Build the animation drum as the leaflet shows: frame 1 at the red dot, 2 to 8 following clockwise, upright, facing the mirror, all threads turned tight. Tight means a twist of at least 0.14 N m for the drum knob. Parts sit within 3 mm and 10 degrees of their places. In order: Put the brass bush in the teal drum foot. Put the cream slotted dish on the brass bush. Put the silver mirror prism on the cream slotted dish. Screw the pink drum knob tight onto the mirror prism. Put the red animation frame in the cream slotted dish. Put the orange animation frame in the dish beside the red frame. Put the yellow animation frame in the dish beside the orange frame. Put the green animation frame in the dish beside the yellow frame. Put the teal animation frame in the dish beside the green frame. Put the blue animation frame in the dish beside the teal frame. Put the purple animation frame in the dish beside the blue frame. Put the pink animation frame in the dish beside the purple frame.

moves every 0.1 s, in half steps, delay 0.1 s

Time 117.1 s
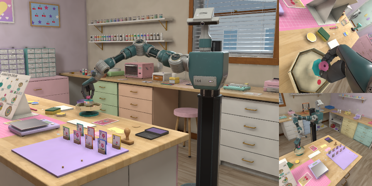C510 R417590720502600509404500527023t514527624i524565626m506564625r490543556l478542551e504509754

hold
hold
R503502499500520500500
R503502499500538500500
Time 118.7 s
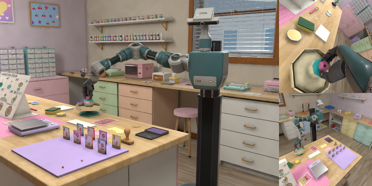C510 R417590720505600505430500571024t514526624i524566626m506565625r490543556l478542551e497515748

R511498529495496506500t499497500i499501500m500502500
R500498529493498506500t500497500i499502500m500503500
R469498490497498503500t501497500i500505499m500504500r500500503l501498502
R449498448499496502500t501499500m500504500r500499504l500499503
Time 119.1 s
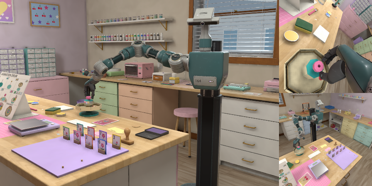C510 R418590725500600500428500569030t513523624i523568626m506567625r490543556l478542551e501511752

R476500427t505501500r500498507l501498506
R519500445499498502500t512509500i500501500l500500504
R558500498500496500500t505505500r500500503
R567496551t501501500i500499500r500500502l500500502
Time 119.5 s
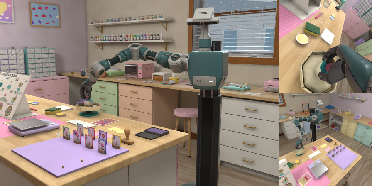C510 R415591713500600500426500567035t515522624i524572625m506573625r490541563l478540557e496516747

R533498571501498498500t499500500m499493499r500500502
R487500551499498497500m499491499
R446500497498496499500i499495499m500498500r500500502l501500501
R438502447i500499500
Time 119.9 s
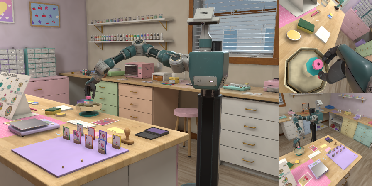C510 R418590725500600500424500565033t515523624i524571625m506570625r490541565l478540558e503509752

R477502430500498500500m500501500
R521502446501498503500t510509500m500501500l500499501
R558498503501496503500t503504500e527478523
R565494554t501501500
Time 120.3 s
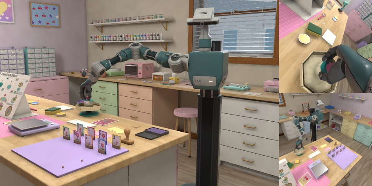C510 R414591714500600500423500564034t515522624i524571625m506570625r490541566l479539559e497515748

R530498573501498498500t499500500
R485500552501498498500m499491498
R446500493500496500500i499495499m500498500
R442502445i500499500
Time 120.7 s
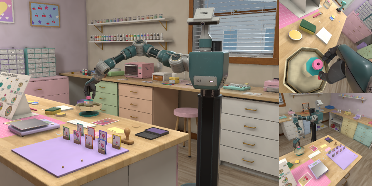C510 R418590725500600500421499562032t515523624i524571625m506570625r490541566l478539560e503509753

R481500427500496500500m500501500
R523500447t511508500m500501500
R557500505500498500500t504504500
R562496557499498502500t501501500
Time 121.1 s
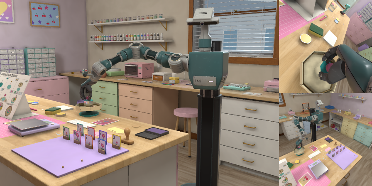C510 R416591713500600500420500559034t515523624i524570625m507573626r490541566l478539560e498514749

R527498574500498500500t499500500m499493499
R483500552501498498500i498495499m499491498
R447500491500496500500i498495499m500498499
R444502441i499499500
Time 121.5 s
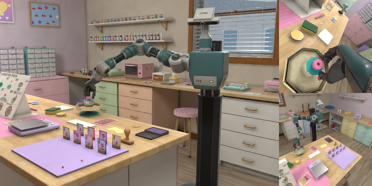C510 R418591725500600500418500558032t515523624i524571625m506570625r490541566l478539560e504508753

R483500426500496500500m500501500
R526500448t510508500
R559498510500498500500e530476525
R560496561499498502500t501501500
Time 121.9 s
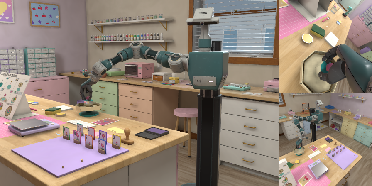C510 R416591713500600500417500556034t515522624i523570625m507573625r490541566l478539560e498513749

R523500574500498500500t499500500m498493499
R481502551501498498500m498490498
R446498488500496500500m500498500
R447502438i500499500
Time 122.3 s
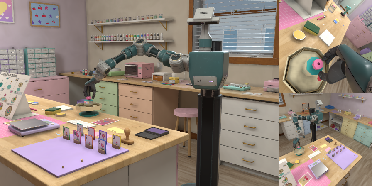C510 R419591725499600500416499554033t515523624i523571626m506570625r490541566l478539560e505508754

R488502426500496500500
R530500450t509508500m500501500
R557498511500498500500
R555496563499498502500t501501500
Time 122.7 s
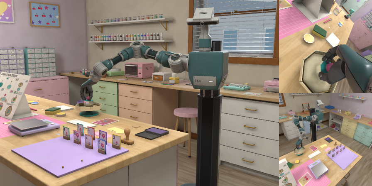C510 R417591713500600500414500551035t515522624i523570626m507573626r490541566l478539560e499513750

R519498577500498500500m498493499
R479500550501498498500t499500500m499490498
R447498486501496498500i499495499m500498500
R451502435
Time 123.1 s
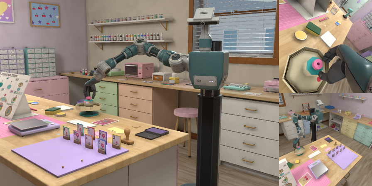C510 R417591725500600500413500550033t515523624i524571626m506570625r490541566l478539560e505507754

R491502425499498502500i500500499
R532500451499498502500t510508500i500501500
R558498513500496500500e532478526
R553496566t501501500
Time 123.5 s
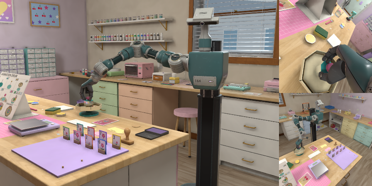C510 R417591713500600500412500547034t515523624i523571625m507573626r490541566l478539560e500512750

R515500577500498500500t499500500
R476502548501498498500m498489497
R448500483i499494499m500497499
R454502433500498500500i500498500m500500499
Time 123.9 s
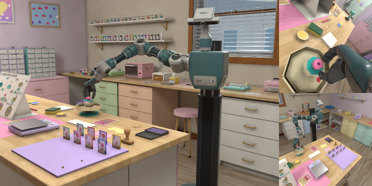C510 R417591725500600500411500545033t515523624i524571625m506570625r490541566l478539560e506508755

R494500427499496502500m500501500
R533500453499496502500t509508500i500501500
R556498517t503503500
R554496565500498500500t501501500
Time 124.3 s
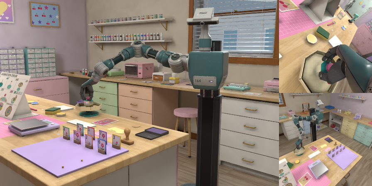C510 R417591713500600500410500543034t515523624i524570625m506573625r490541566l478539560e501511751

R538500566m499494499
R524502533501500498500i499495500m499489498
Ri498489499m500497500
Ri499490499
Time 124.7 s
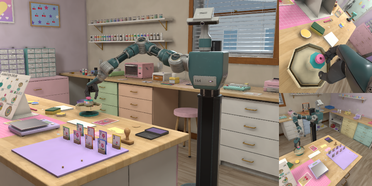C510 R423591723499600500409500542036t516523624i524577626m506570625r490541566l478539560e508505756

Ri499490498m500501500
Ri499490498m500501500
Ri499490498
hold
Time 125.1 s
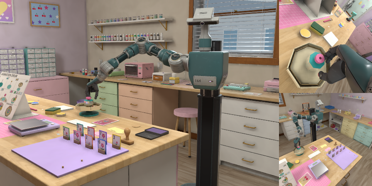C510 R423591724500600500409500542034t516523624i523573625m506571625r490541566l478539560e508505756

R495500497i500491499
R472500509500496500500
R450500503i501493499
R444498463500496500500
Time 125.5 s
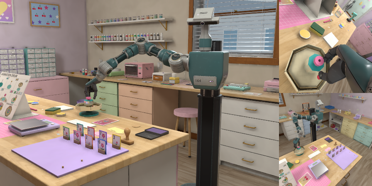C510 R419591725500600500409500541030t516523624i523565625m506571625r490541566l478539560e507506756

R463500428500496500500i501504501
R507500428499496502500i500507501
R541500468t506508500
R557498533499498502500t501502500
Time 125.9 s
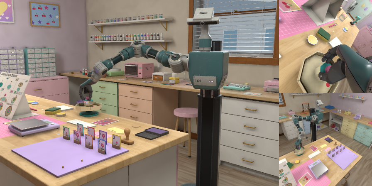C510 R414592714500600500408500539033t514521624i524567625m506571625r490541566l478539560e500511751

R539496573500496500500e545472532
R499500574501498498500t499499500m498492499
R464502534501498498500m498490498
R451500468500498500500m500498500
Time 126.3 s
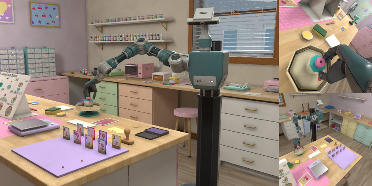C510 R418591725500600500407500537034t515523624i524572626m506571625r490541566l478539560e507506756

R468500426500496500500
R510500425
R542500466500498500500t509508500m500501500
R555498534500496500500t502503500
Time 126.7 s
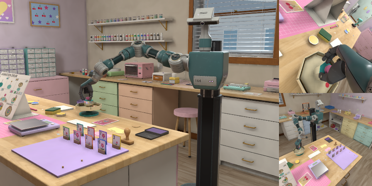C510 R416592713500600500406500534034t514521625i524571625m506570625r490541566l478539560e501511752

R535496576
R496500575500498500500t499500500m498493498
R464502534m499490498
R452500465500498500500m500498500
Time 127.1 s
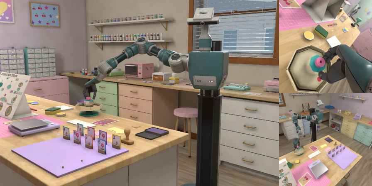C510 R418591725500600500405500532034t515523625i524572626m506571625r490541566l478539560e508506756

R472500423502496501500
R514500427
R543500469500498500500t508508500m500501500
R551498537500498500500t502503500
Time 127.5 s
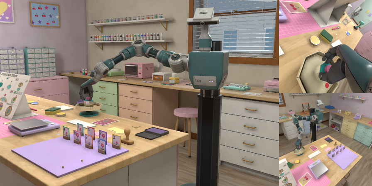C510 R415592714500600500405500530035t513521625i524571625m506570625r490541566l478539560e502510752

R534496569500496500500t500501500
R501500545m498492498
R478502499501498498500m498490498
R479500479t500499500i499492499m500497499
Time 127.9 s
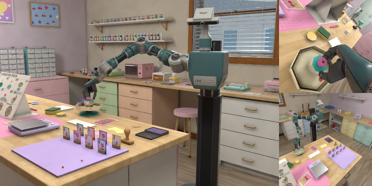C510 R420591722500600500404500528036t515523625i525577626m506573626r490541566l478539560e508505756

Rm501500500
R501498498i500499500m500501500
Ri500501500
Rt500505499i500497500m500496500
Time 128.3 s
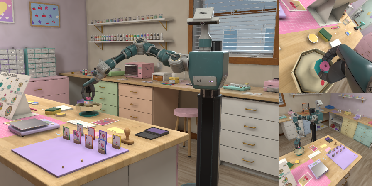C510 R417592719500600500404500527033t515523625i524569625m506570625r490541566l478539560e505507754

Rt500506500i500496500
Rm500496500
Rt500501500i500495500m500501500
Rt500503499i500499499m500498499
Rt501514496i499494498m500493497r500500498l501501498
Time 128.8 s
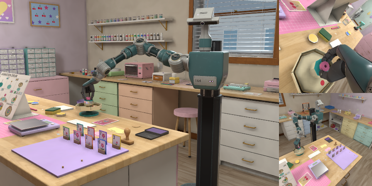C510 R417592719500600500404500527027t515526625i524566626m506569625r490541566l478539560e505507754

Rt502521493i498491497m499489496r500500497
Rt502520494l501501497
R502498501499506502500r500500497l501500497
R502498501499522502500m500490497r500500497
R502498501500536500500l500500498
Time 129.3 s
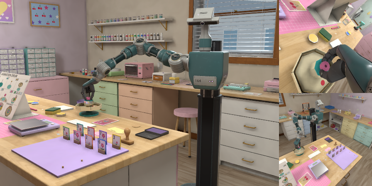C510 R417592719500600500404500527023t515529624i523565625m506568625r490541563l479540557e505507754

R500498500500542500500r500500497l500500498
R500498500500544500500
R502498501500544500500t503521493m500489496r500501497l500501498
R502498501500544500500t504524492i499490497m500487495r500501497l500501498
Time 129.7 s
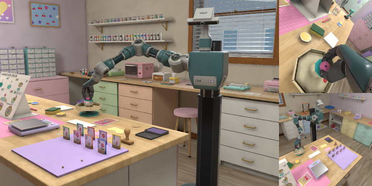C510 R417592719500600500415500553023t514528624i523565625m506568625r490541560l479540554e501510751

R504498502500544500500t505527491i499489497m499486495l500501498
R503498503500542500500t506527490r500501498
R503498503501530498500m499485494l500501499
R504498502501520498500t508527490r500501499
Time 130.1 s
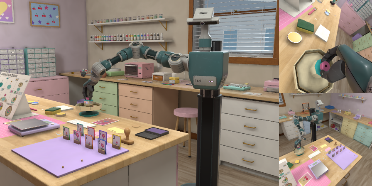C510 R417592719499600500435500576022t511529624i525564625m506568625r490542557l478541552e497514748

R503498503500516500500
R505498504500516500500
R505498503500516500500t510527490r500501499
R504498502500494500500
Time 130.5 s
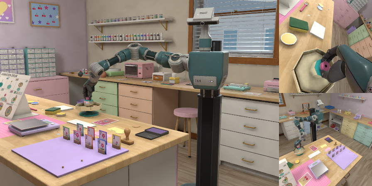C510 R417592719500600500445500584022t511529624i525563625m507568625r490542556l478542551e495516746

Rt511527490i496489496
hold
R502498501
hold
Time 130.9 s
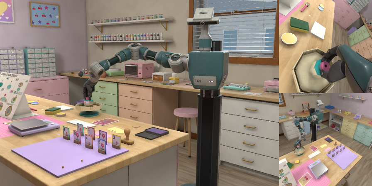C510 R417592719500600500443500582023t512529624i525564625m507568625r490543556l478542551e495515746

Rt506514496i499494498m499492497
R504496502t501500500i501500500m500499500
Rt500499500i500501500m500501500
Rt500499500i500502500m501502500
Rt500499500i499503500m500502500
R503496499t501498500i500503500m500503500
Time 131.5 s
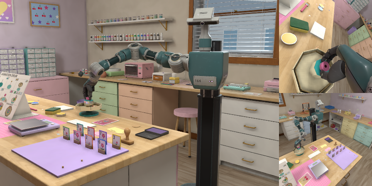C510 R417592719500600500443500582027t512526624i525566625m506569625r490543556l478542551e495515747

R503484499t502491500i499509500m500508500r500498504l501498502
R503466499i499509500m500507500l501497503
R504446491500496500500t502494500m500504500r500498507l500498505
R508430473500488500500l500499504
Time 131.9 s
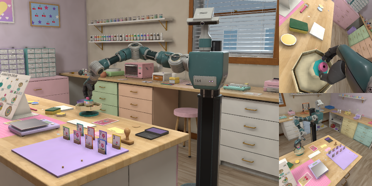C510 R417588719500600500443500582041t513519624i524574625m507576625r490541558l479540553e496515747

R514438441500476500500m500499500
R519464401500464500500r500500502l501500502
R523488374500454500500r500500502
R525498366500450500500l500500502
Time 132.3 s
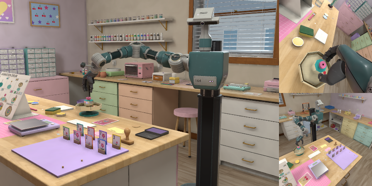C510 R418577711500600500434500575045t514517624i524577625m507577625r490541563l478539557e496514747

R526500367500448500500r500500502l500500502
R528500368500448500500
R528498368499450502500
R525498369499450502500
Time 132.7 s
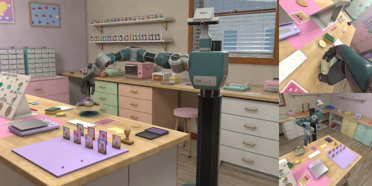C510 R423577683500600500412500547044t514517624i524577625m507576625r490541565l479539559e490521741

R525500369500450500500
R525500369498448499500
R527498369498448499500
R527498369499450502500
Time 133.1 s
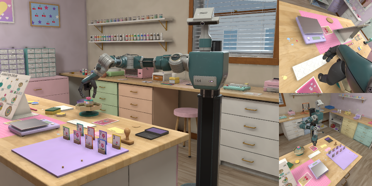C510 R429577652500600500400500508044t514517624i524577625m507576625r490541566l479539559e483535729

R527498369499450502500e480550416
R525498369499450502500
R525498370498450499500
R526500371498450499500
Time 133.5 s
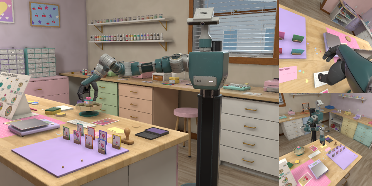C510 R433577628500600501403500476044t514517624i524577625m507576625r490541566l479539559e479546711

R526502371499448502500
R526508373499446502500
R523532394499456502500
R516566428497474501500
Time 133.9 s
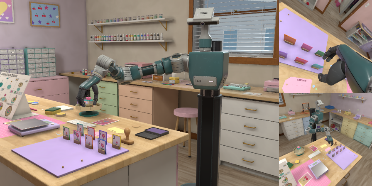C510 R439578598500600501421501438044t514517624i524577625m507576625r490541566l479539559e479552690

R508582464497488501500
R505576489
R502550501
R503522503
